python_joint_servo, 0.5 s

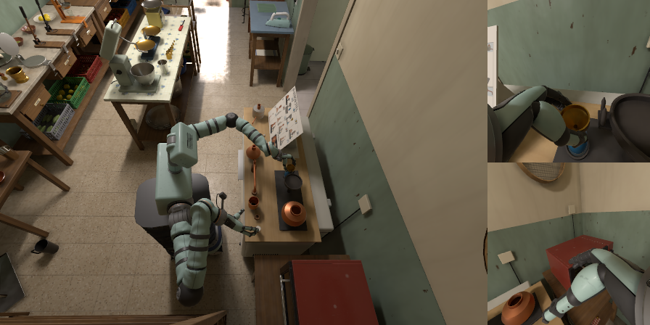R joints 21 100 52 143 -147 135 -93, 362 -321 366, 73 30 -61, 39 -92 2, 81, tips 13 -10 103, 18 89 104, 3 90 105. L joints 95 43 -77 81 67 -64 131, 694 36 124, 27 -54 -80, -89 -46 1, 46, tips 13 -8 104, 18 -69 105, 3 -66 105. Torso joints 194. Base. Camera 259 -603 1245, 12 53 -84, 98 -17 4
right.servo_j([0.358, 1.748, 0.909, 2.494, -2.561, 2.354, -1.628])
right.gripper.move(0.081)
right.move_thumb(0.013, -0.010, 0.103)
right.move_index(0.018, 0.089, 0.104)
right.move_middle(0.003, 0.090, 0.105)
left.servo_j([1.663, 0.742, -1.340, 1.409, 1.176, -1.120, 2.286])
left.gripper.move(0.046)
left.move_thumb(0.013, -0.008, 0.104)
left.move_index(0.018, -0.069, 0.105)
left.move_middle(0.003, -0.066, 0.105)
torso.move(0.194)
base.move(0.000, 0.000, 0.000)

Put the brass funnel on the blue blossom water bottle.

right.servo_j([0.359, 1.748, 0.912, 2.495, -2.561, 2.357, -1.630])
left.servo_j([1.687, 0.775, -1.324, 1.438, 1.222, -1.152, 2.274])
left.gripper.move(0.066)
left.move_thumb(0.013, 0.001, 0.104)
left.move_index(0.018, -0.079, 0.105)
left.move_middle(0.003, -0.078, 0.105)
